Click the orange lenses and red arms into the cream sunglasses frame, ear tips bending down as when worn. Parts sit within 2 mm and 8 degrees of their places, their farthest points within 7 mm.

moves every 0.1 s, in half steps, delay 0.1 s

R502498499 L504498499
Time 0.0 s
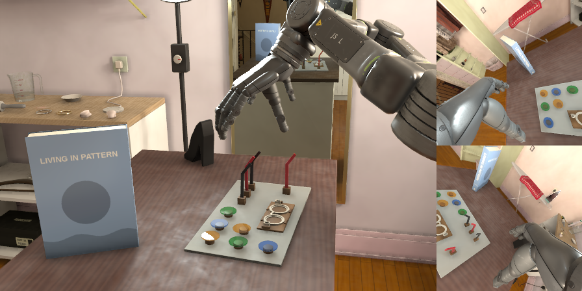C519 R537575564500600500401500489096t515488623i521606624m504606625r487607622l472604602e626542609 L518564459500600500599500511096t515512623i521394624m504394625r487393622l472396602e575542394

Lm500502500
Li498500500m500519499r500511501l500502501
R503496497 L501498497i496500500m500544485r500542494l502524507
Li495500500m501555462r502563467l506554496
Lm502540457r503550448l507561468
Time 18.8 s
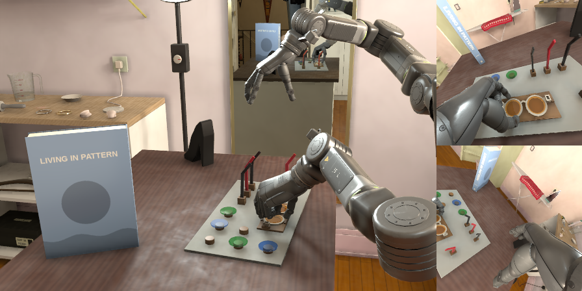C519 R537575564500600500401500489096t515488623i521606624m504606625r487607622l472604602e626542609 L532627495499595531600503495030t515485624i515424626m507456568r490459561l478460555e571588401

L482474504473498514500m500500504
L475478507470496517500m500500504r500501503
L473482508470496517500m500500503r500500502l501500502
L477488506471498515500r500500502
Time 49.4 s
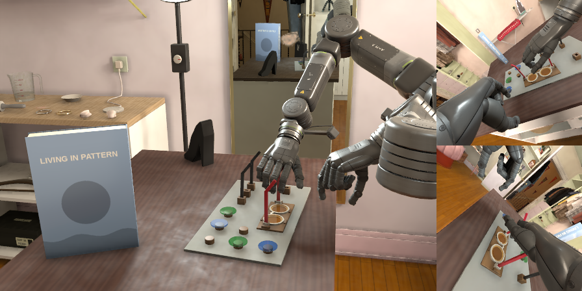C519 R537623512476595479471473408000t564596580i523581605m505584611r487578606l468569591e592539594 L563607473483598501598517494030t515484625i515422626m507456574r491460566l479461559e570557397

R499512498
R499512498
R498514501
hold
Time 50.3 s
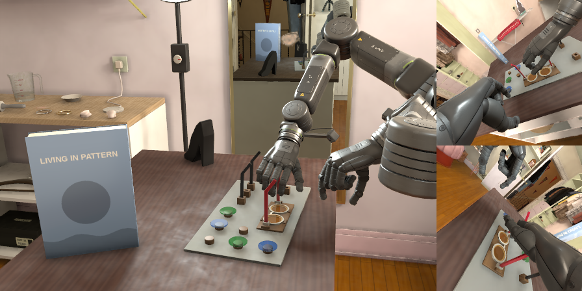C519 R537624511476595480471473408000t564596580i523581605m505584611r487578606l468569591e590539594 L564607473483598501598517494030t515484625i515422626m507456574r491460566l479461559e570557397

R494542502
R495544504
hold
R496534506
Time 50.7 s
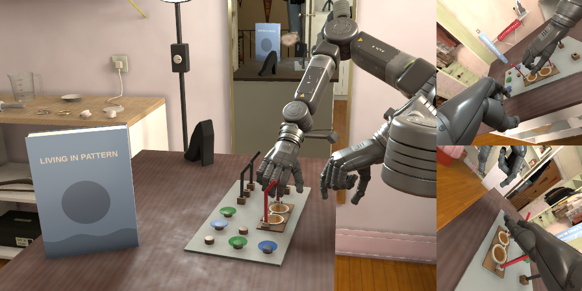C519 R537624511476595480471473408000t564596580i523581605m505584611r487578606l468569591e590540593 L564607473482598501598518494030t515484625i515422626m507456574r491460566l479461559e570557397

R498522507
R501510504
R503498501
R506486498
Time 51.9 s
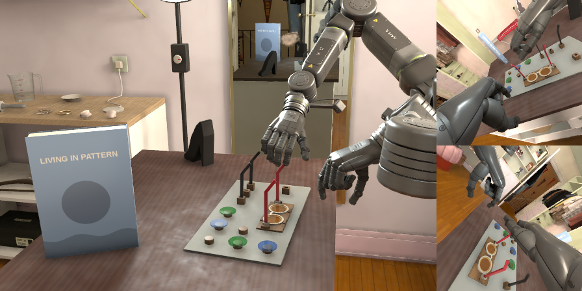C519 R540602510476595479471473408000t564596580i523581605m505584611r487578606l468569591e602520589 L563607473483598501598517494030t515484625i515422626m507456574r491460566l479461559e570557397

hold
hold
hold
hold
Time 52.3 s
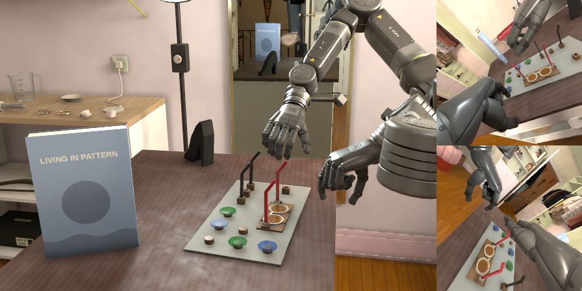C519 R540600510476595479471473408000t564596580i523581605m505584611r487578606l468569591e603519589 L563607473483598501598517494030t515484625i515422626m507456574r491460566l479461559e570557397

hold
hold
hold
hold
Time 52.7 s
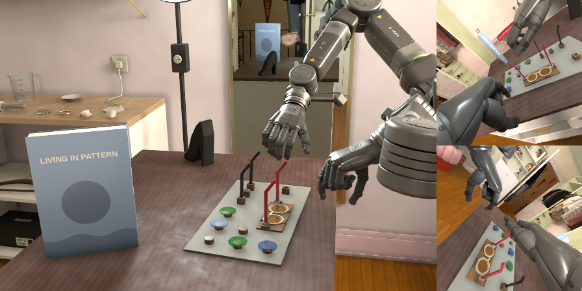C519 R540600510476595479471473408000t564596580i523581605m505584611r487578606l468569591e603519589 L563607473483598501598517494030t515484625i515422626m507456574r491460566l479461559e570557397

hold
hold
hold
hold
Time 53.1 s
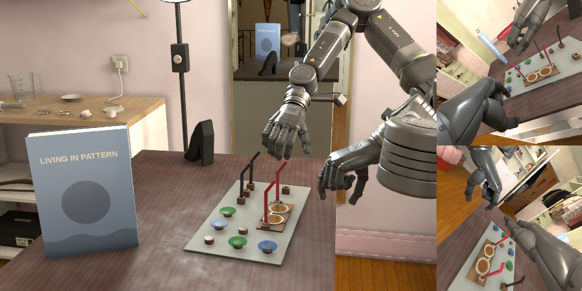C519 R540600510476595479471473408000t564596580i523581605m505584611r487578606l468569591e603519589 L563607473483598501598517494030t515484625i515422626m507456574r491460566l479461559e570557397

done
